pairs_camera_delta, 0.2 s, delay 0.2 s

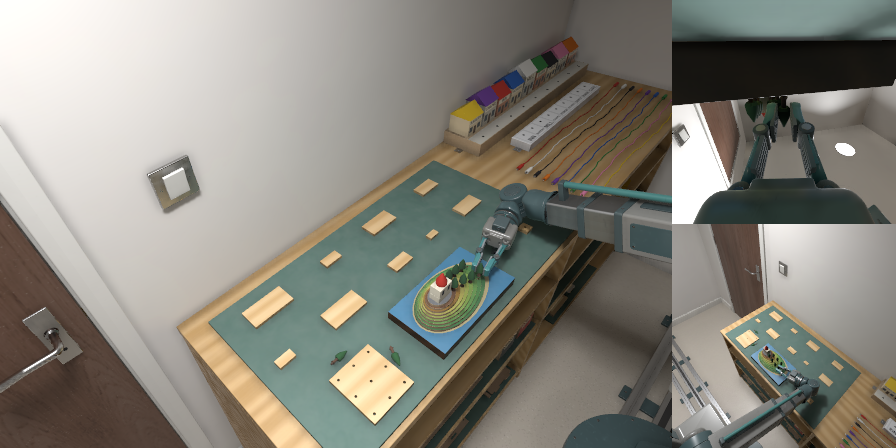R 339 98 1021, -54 69 -48, 83 34 -44, 15. Base. Camera 1696, -7 -73 -68

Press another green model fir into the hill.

position x=+2 y=+9 z=+8 rotation rx=+0.8 ry=-0.8 rz=+0.8 grip=-15 | base forward=+0 left=+0 turn_left=+0.0
